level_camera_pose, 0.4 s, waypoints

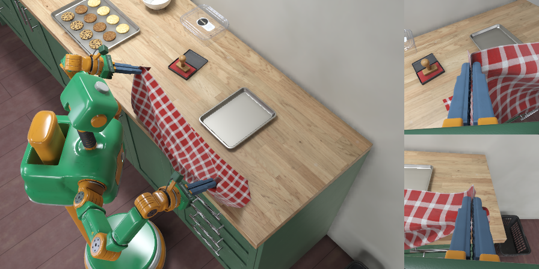R -2 1240 657, 74 43 51, 57 0 -82, 2. L -255 1245 1113, 84 47 26, 29 2 -96, 2. Camera 2439, -2 83 56, 100 2 0
R499810414574543551557500418002 L436811528584547526529502404002

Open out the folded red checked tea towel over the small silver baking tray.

R493789406579522557559499419000 L429790519595525520521500402004
